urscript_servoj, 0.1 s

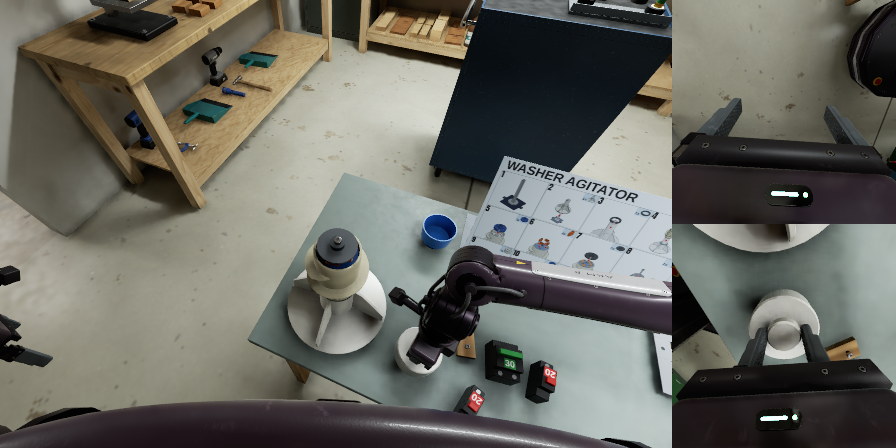R joints 57 49 -96 116 -69 -33 94, 304 -166 781, 0 0 -100, 85 -53 0, 45. L joints 97 102 -124 84 -62 1 42, 261 624 832, 0 0 -100, -50 -87 0, 110. Torso joints 764. Base. Camera 126 6 1465, 58 3 -81, 5 -100 0
servoj([0.9955, 0.8618, -1.6811, 2.0279, -1.2122, -0.5705, 1.6365]) # right
rq_move(150) # right
servoj([1.6963, 1.7835, -2.1705, 1.4642, -1.0904, 0.0189, 0.7409]) # left
rq_move(0) # left
set_torso([0.764])
set_base([0.000, 0.000, 0.0000])

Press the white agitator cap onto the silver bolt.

servoj([0.9950, 0.8615, -1.6814, 2.0266, -1.2122, -0.5704, 1.6359]) # right
rq_move(232) # right
